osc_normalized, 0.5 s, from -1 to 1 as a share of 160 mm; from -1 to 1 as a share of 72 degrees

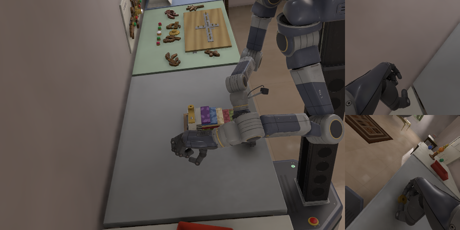R 226 187 3, 0 0 -100, -12 99 0, 12, tips 17 27 105, 18 64 107, 7 44 73, -10 40 65, -21 39 59. L 468 438 192, 53 10 -84, -82 29 -49, 18, tips 17 -24 107, 17 -70 108, 6 -44 74, -10 -40 66, -21 -39 60. Base. Camera 390 1211 944, 9 -80 -60, -99 -1 -14

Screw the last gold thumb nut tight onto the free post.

[0.005, 0.003, 0.007, 0.000, 0.000, 0.000, 1.00, 0.006, 0.022, -0.003, 0.002, -0.022, -0.005, 0.000, 0.001, -0.026, 0.001, 0.000, -0.025, 0.003, 0.007, -0.015, 0.000, 0.000, 0.000, 0.000, 0.000, 0.000, 0.61, 0.000, 0.000, 0.000, 0.000, 0.000, 0.000, 0.000, 0.000, 0.000, 0.000, 0.000, 0.000, 0.000, 0.000, 0.000, 0.000, 0.000, 0.000]
